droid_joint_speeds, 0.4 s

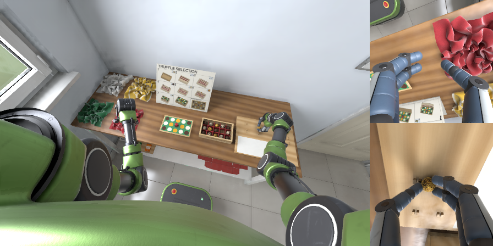R joints 21 30 50 29 -49 132, 664 -399 834, 0 0 -100, -97 -23 0, 15, tips 0 -23 145, 12 9 146, -12 8 147. L joints 26 1 109 -26 -78 -140, 453 450 942, 0 0 -100, 39 92 0, 32, tips 0 25 145, 12 -24 146, -12 -24 147. Torso joints 720. Base. Camera 99 15 1709, 48 12 -87, 23 -97 0

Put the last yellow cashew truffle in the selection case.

[-0.06, -0.18, 0.63, -0.06, -0.48, 0.08, 1.00, 0.000, 0.003, 0.000, 0.000, -0.002, -0.001, 0.000, -0.005, -0.002, 0.00, 0.00, 0.00, 0.00, 0.00, 0.00, 0.75, 0.000, 0.000, 0.000, 0.000, 0.000, 0.000, 0.000, 0.000, 0.000, 0.000, 0.000, 0.000, 0.000]
